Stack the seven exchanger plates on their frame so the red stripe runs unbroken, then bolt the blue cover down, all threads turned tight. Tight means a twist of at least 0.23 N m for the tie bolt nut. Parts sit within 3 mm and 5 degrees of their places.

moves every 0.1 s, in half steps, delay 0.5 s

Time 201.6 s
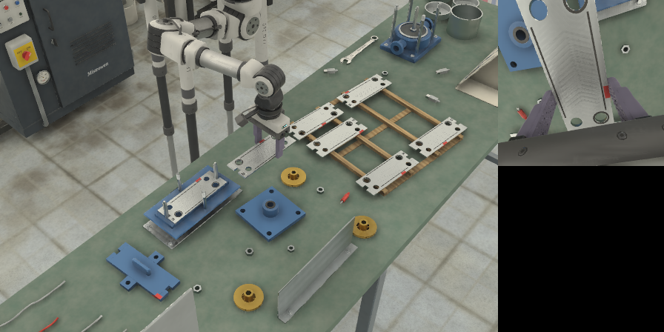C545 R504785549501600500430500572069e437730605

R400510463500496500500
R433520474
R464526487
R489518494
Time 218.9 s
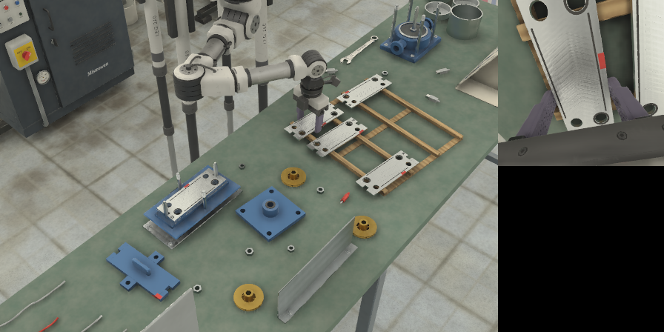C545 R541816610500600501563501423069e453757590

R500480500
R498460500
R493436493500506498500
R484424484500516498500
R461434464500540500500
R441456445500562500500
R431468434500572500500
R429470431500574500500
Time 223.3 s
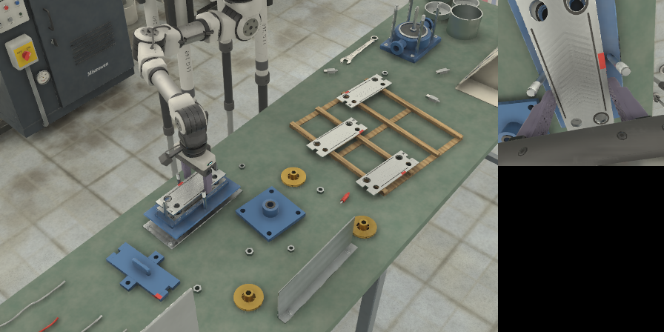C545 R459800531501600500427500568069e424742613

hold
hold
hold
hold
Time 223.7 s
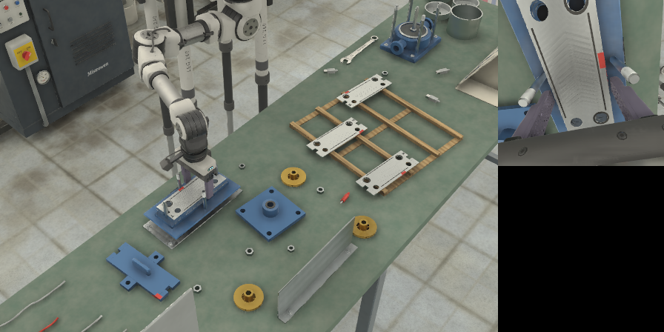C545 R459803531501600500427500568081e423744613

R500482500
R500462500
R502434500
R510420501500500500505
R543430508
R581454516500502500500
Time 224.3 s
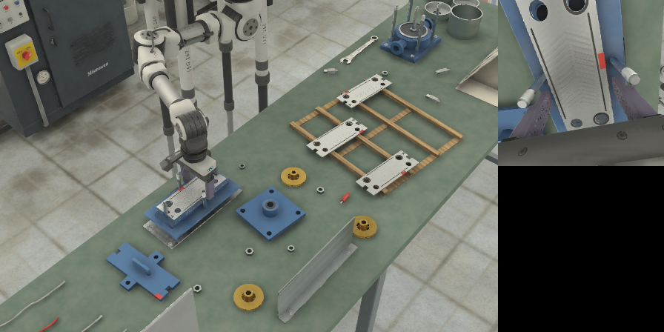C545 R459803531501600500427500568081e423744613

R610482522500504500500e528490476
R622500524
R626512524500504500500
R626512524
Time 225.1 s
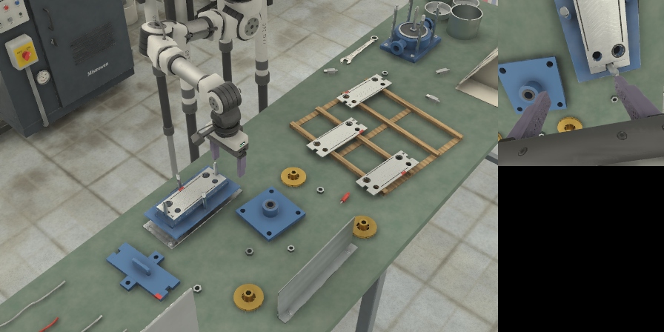C545 R484786536500600500428500569086e430735609

R626518524
R626520526500504500500
R626520526
R624518524498502500500
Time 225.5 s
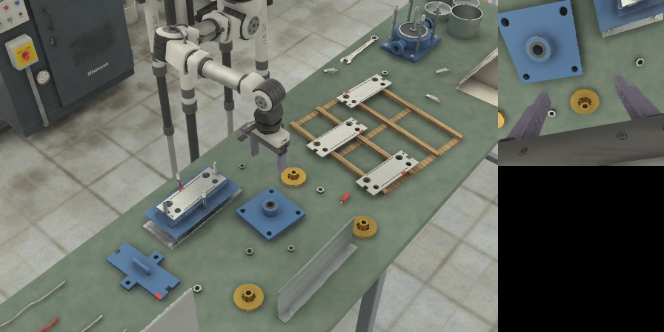C545 R510789541500600500430500571086e441734601

R624518524498504500500
R624518526
R624520526500504500500
R624518526
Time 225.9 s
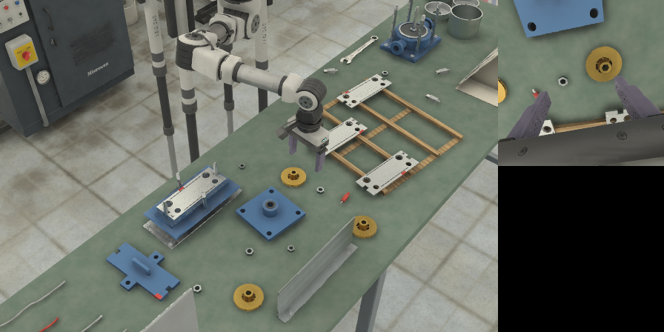C545 R537793546500600501432499573086e457734593

R624518526498502498500
R622520525498504498500
R608528522
R586534518498502500500
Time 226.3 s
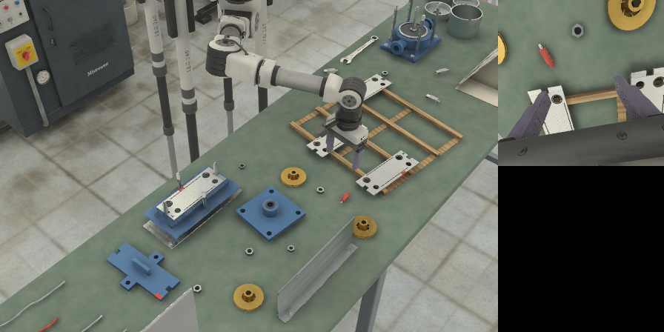C545 R563797552499600500434499575086e478736587

R553536512
R523532505
R506520499
R502508500
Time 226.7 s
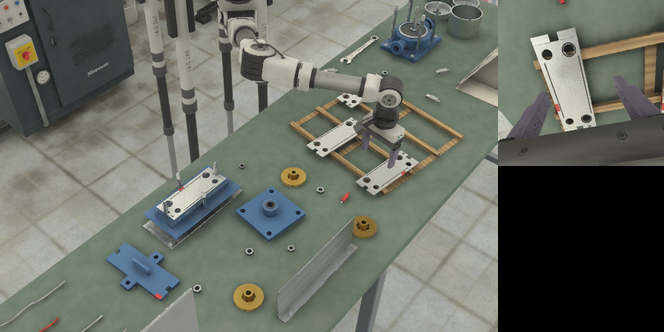C545 R589801557500600501436500577086e501740587

hold
hold
R502512500502502498500
R504526501
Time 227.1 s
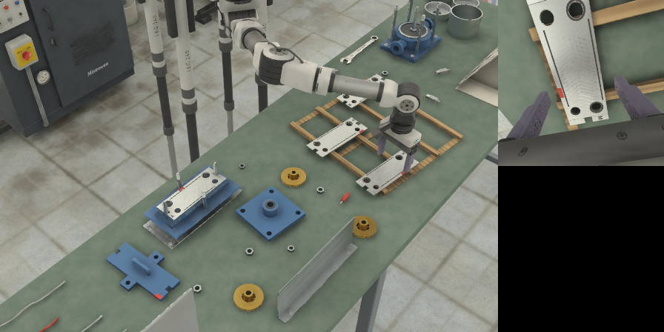C545 R598808559500600500436500577086e514744588

R504532501
R504528501500500500460
R500518500500500500460
R500508498500500500460
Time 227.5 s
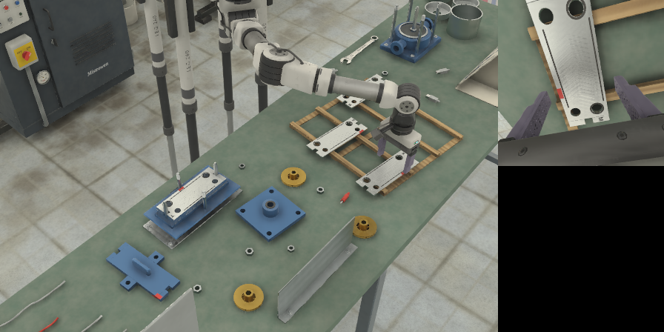C545 R599809559500600500436500577086e514745588

R500502498500500500460
R500500500500500500490
R500500500500500500490
R500500500500500500490
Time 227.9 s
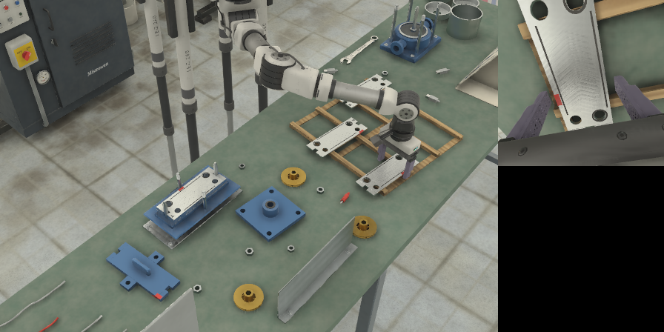C545 R600815559501600501437500578085e515748588

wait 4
R500482500
R498460500
R486436496500492500500
R469428492500480500500
R436440483502458500500
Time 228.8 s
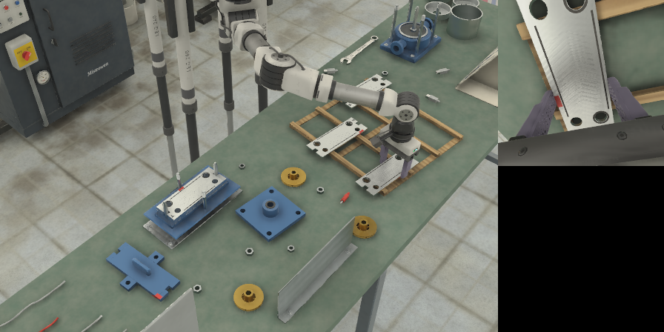C545 R600815559501600501437500578069e515748588

R402462476502438502500e409484485
R385474469502428500500e395492485
R383476469502426500500e396494491
R383476469502426502500e401496498
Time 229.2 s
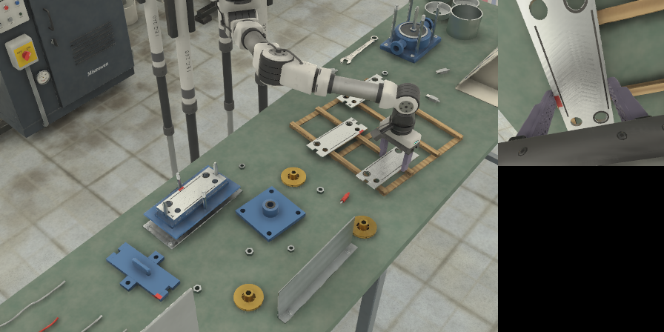C545 R599808559501600501435500576069e514745588

R383476471502426502500
R383476471502426502500
R383474471500426500500
R383474469500424500500
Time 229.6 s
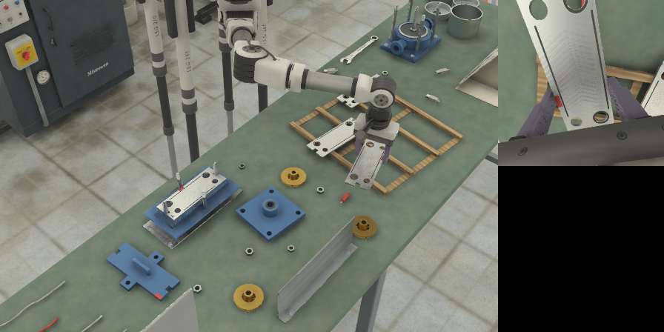C545 R577798553501600501408500539069e496740586

R383474469502424500500
R383476471502426502500
R385478471502426502500
R385482471502426500500
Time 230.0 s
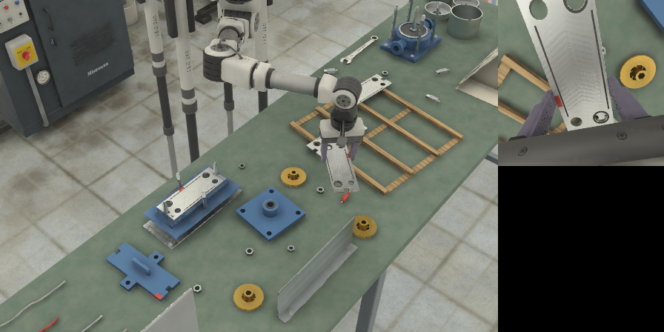C545 R553793547500600501401500485069e475739587

R385486469502424500500
R383492469500424500500
R383494471500426500500
R383496471502426500500
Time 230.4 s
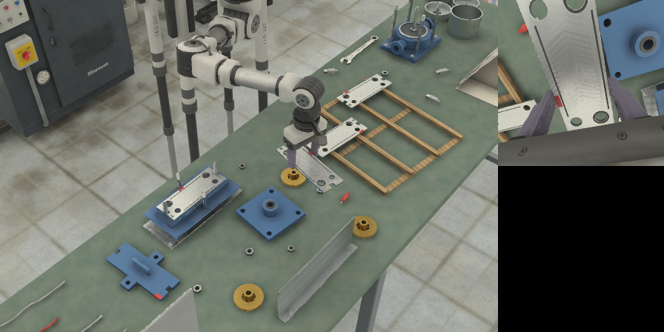C545 R528788541500600500423500436069e457739591

R385500471502424500500
R385502471502424500500e462520523
R385500471500424500500
R383498471500426500500
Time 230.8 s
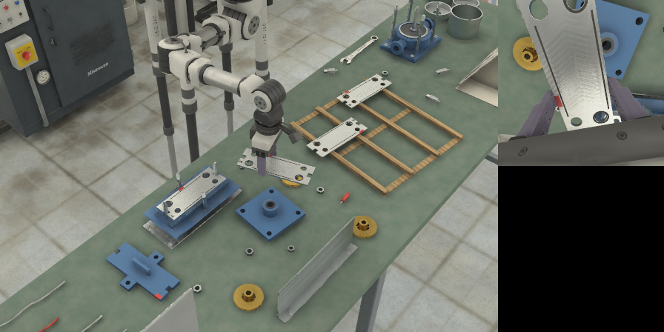C545 R504785535500600500468500405069e444740598

R387500472502426500500
R404504476502432500500
R428510482502442500500
R451518489500466500500
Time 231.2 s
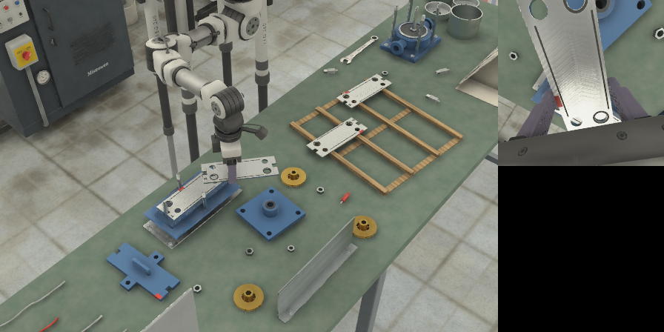C545 R479785529500600500522500402069e434743603

R471524494500486500500
R486518496
hold
R502500500
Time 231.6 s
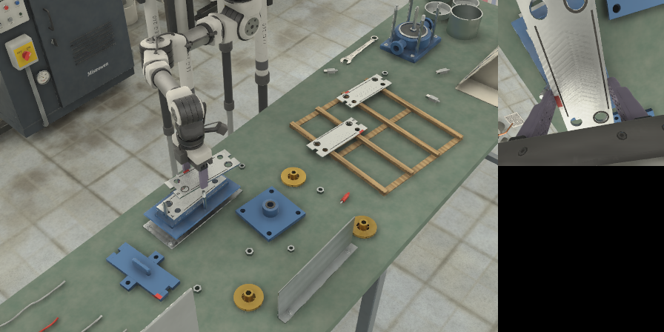C545 R457785523501600500566500425069e430745607

hold
hold
hold
R496510501500502500500
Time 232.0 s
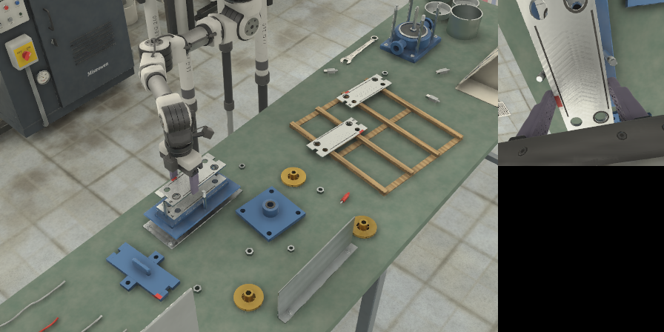C545 R451789522501600500574500433069e428747607

R494522501500502498500
R496534499
R498540500
R500540500
R500534500
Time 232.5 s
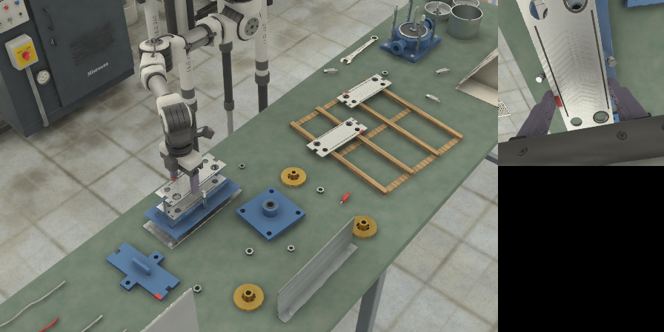C545 R452789522500600500574500433069e428747607

R502522500
R500516500500500500512
R500510500
hold
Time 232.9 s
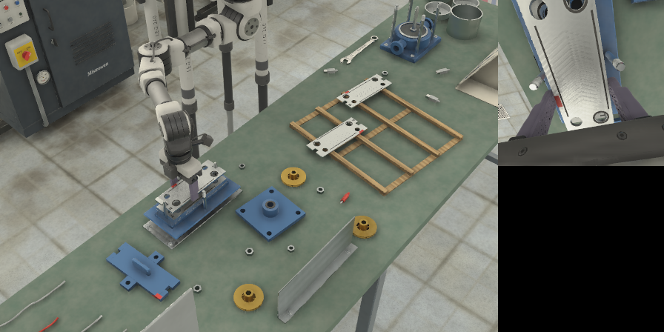C545 R451797522501600500573499432069e427751608

hold
R500502500
hold
hold
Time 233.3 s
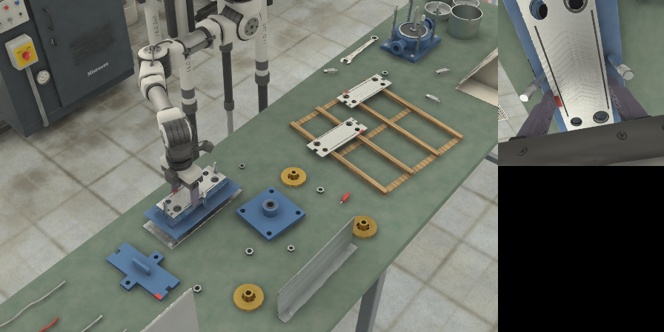C545 R451801522501600500573499432069e427753608

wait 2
R500480500
R500458500
R505430505
R516416514500500500505
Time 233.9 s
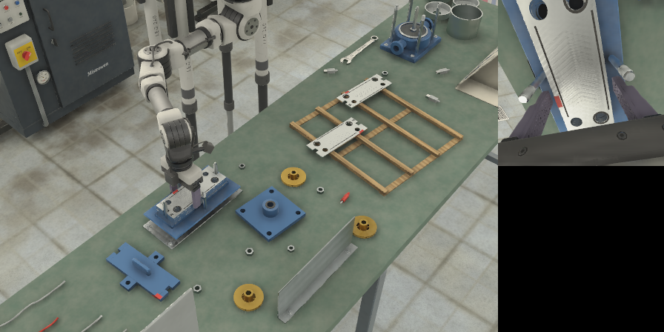C545 R451802522501600500573499432081e427754608

R545434541500502500500
R575468569e473470534
R593494586500502500500e471474536
R600506591500504500500e475484531
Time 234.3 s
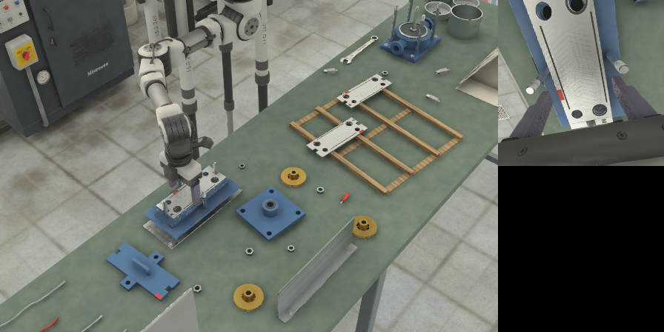C545 R451796522501600500573499432081e427751608

R602510593
R600510593500502500500
R602510593500504498500
R602512593
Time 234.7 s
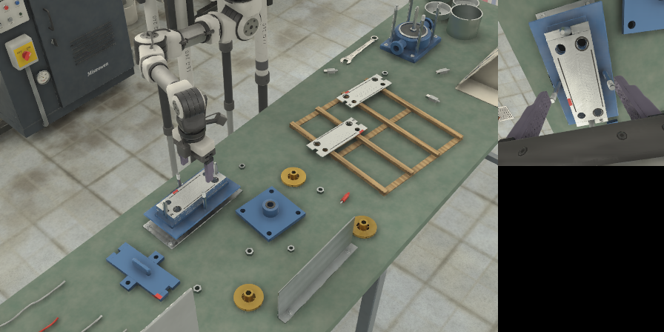C545 R462785532501600500573499431086e425744611

R602514593500502498500
R602514591500502498500
R602514591
R604516594500502498500
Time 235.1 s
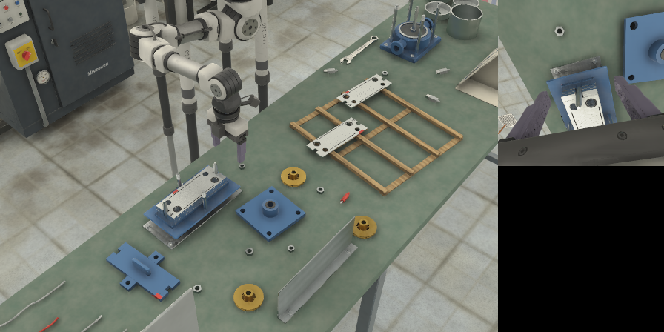C545 R481787549500600499571500430086e421741616

R602516593500504500500
R602516593
R602516593502502498500e572498446
R602514593502502498500e585498443
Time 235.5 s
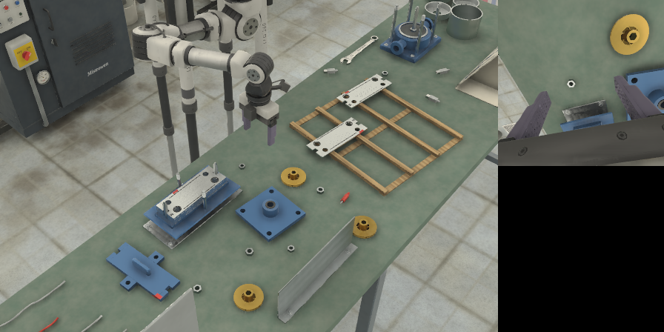C545 R501789569500600499570499428086e424740614

R602514593500504498500e601490446
R602514593
R602516593500502498500
R602514593
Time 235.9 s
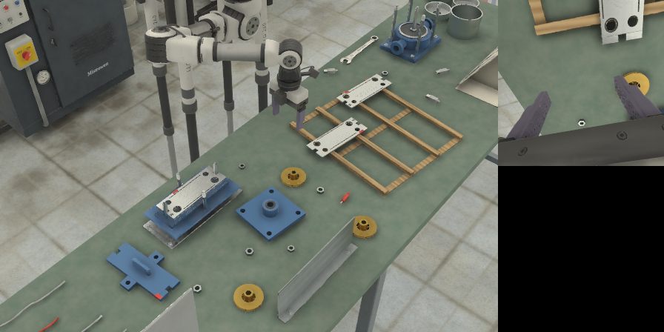C545 R525793591500600499568500427086e434736605

R600514593500502498500
R600514593500504498500
R600516593
R598516591502502500500
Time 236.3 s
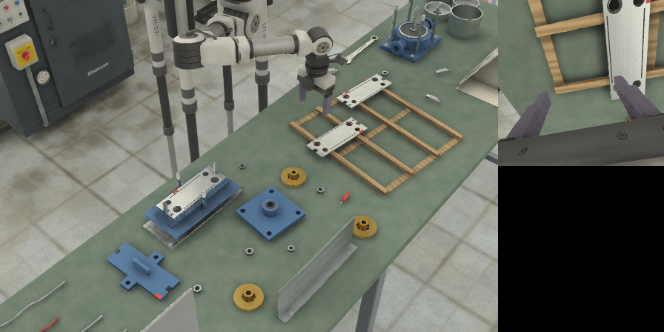C545 R544796608500600499567500425086e455734593

R589522583502502500500
R575530569500502498500
R546538543
R521536519
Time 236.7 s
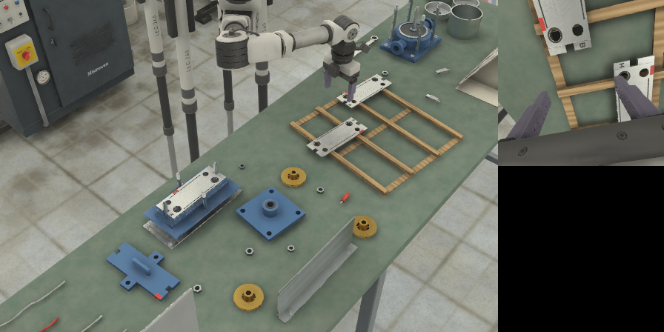C545 R567799630500600499565500424086e485731588

R507522505
R502508502
hold
hold
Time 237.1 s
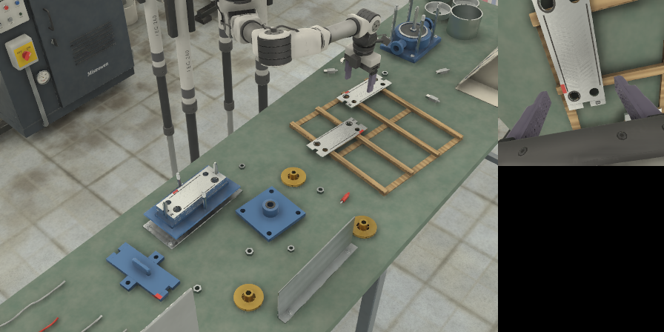C545 R585805646500600500564500423086e513731591

R498508498
R498516498500502500500
R496524497
R498526500
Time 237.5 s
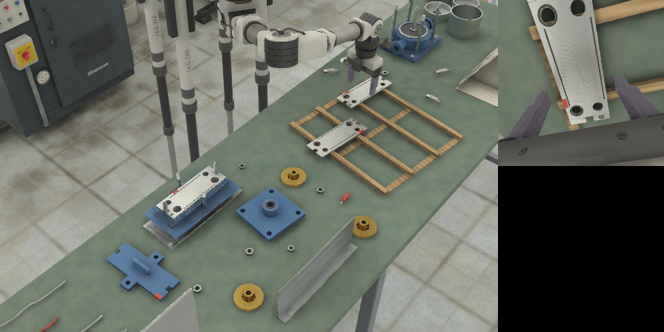C545 R586809648500600500564500423086e518734592

R498524500502500500500
R498520500502500500460
R500512500500500500460
R500504500500500500460
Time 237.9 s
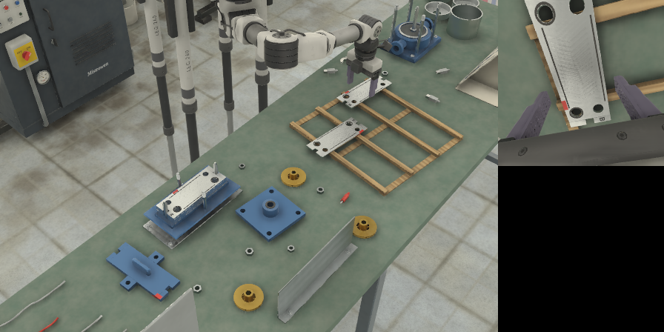C545 R586810647500600500563500423086e518734592

R500502500500500500460
R500500500500500500460
R500500500500500500490
R500500500500500500490
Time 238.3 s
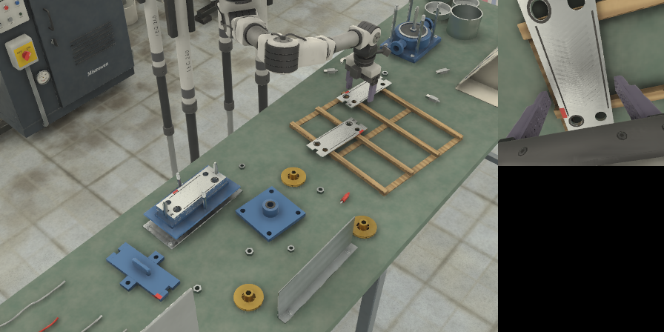C545 R586815647500600501563501422086e518737591

R500500500500500500490
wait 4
R500482500
R498460498
R491434491
R477424477
R447438450500498500500
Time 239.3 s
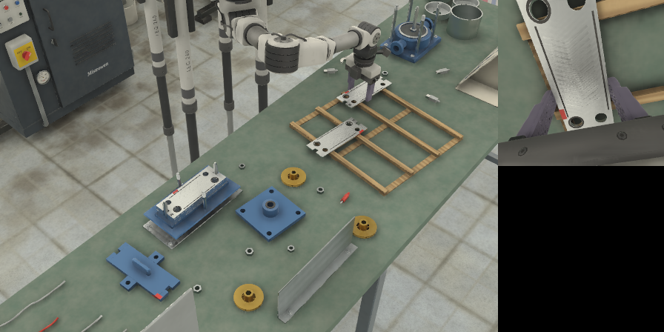C545 R586816647500600501563501422069e518737591

R418464424
R406478410500498500500
R404482407500496502500
R404482409
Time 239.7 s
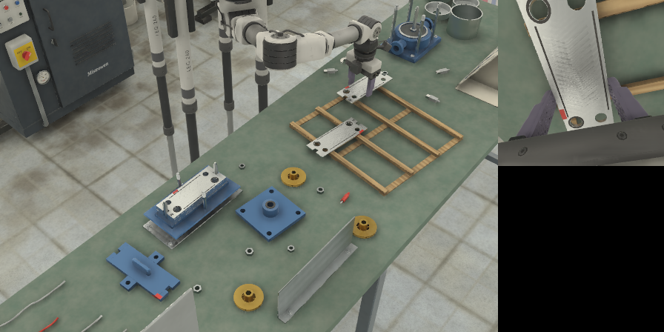C545 R585808647500600501563500422069e515734592

R402482409500498502500
R402482407500498500500
R402482407500498500500
R404480409500498502500e383522540
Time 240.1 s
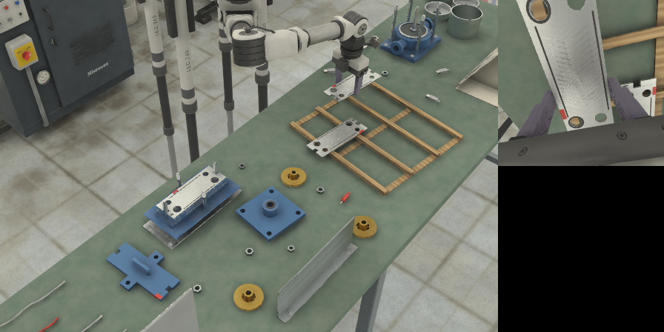C545 R570799633501600501564500423069e492730588

R404480409500496502500e399524544
R404480409e408520547
R404480409500498502500e421518547
R404480409500498502500
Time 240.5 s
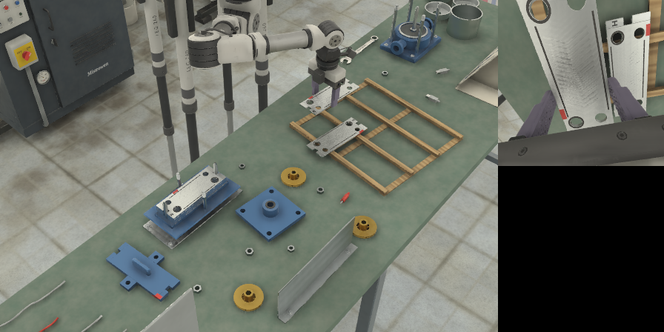C545 R550795614501600501566500425069e462732592

R404482407
R404484407500498500500
R402486409498496500500
R404488409498496502500
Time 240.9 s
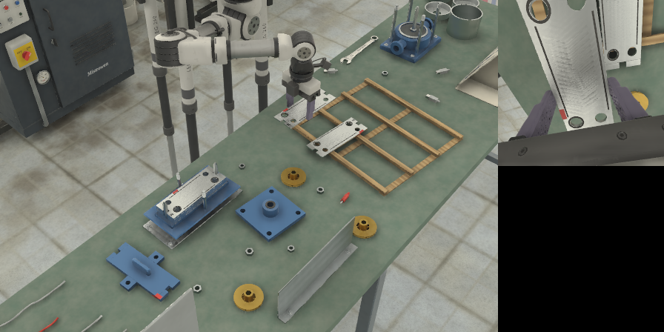C545 R529791595501600501568500426069e440737601

R404490409500498502500
R404496407500498502500
R402500407
R404500407500496500500
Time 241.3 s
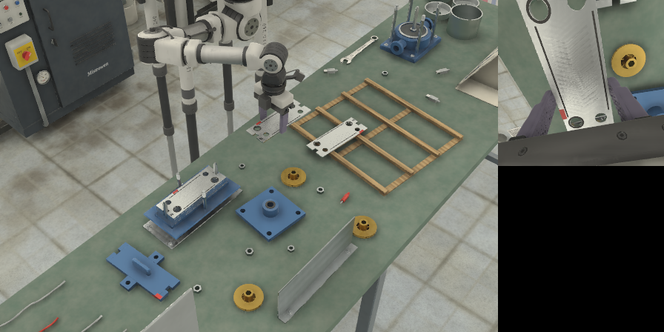C545 R509787576501600501569500427069e427740610

R404500407
R406500408500498502500
R408500410498498502500
R415504417498496502500
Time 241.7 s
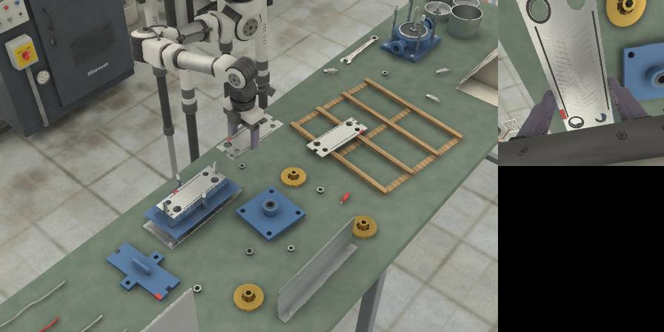C545 R489785557501600500571500429069e422743615

R427510429
R452520451500498502500
R478526473
R495518489
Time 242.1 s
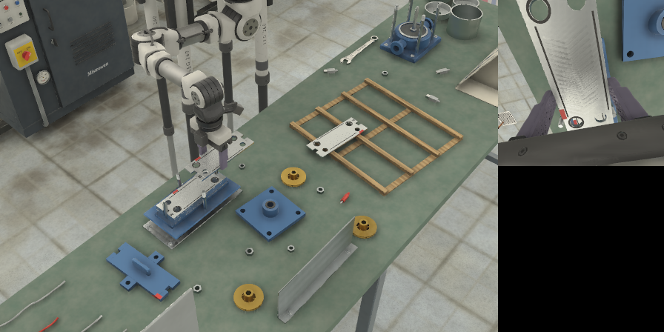C545 R468785537501600501572499431069e423744613

R501506496
hold
hold
hold
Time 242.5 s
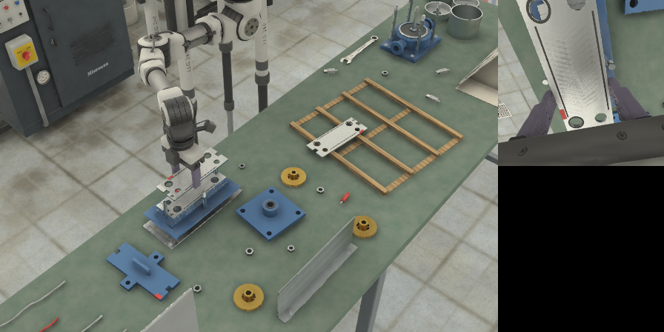C545 R452787523501600500573499432069e428745608

R500508502498500498500
R497520504
R496532501
R500538500
R500536500
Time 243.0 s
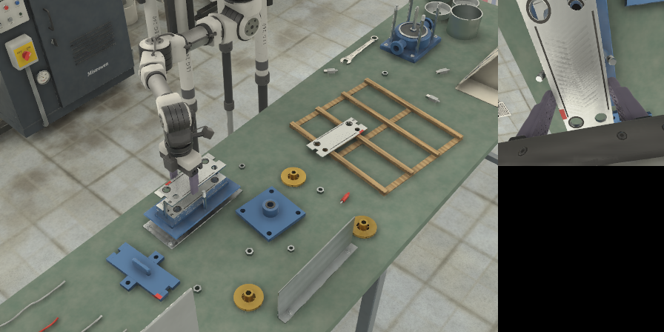C545 R451789522501600500574499432069e428746607

R500530500
R500522500
R500516500500500500512
R500508500
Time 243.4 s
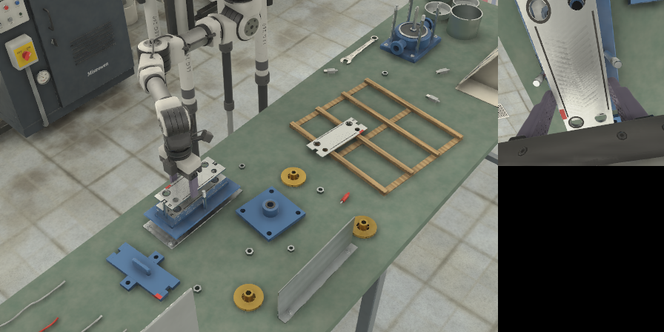C545 R451794522501600499574498432069e427748608

R500504500
hold
hold
hold
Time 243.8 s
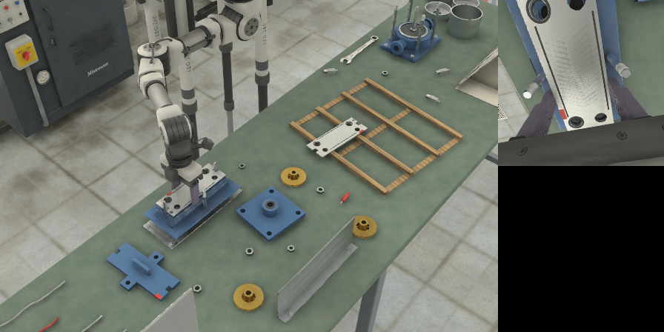C545 R451800522502600499574498432069e426752608

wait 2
R500482500
R502458502500500500505
R507430505
R520418513
R556440534500502500500
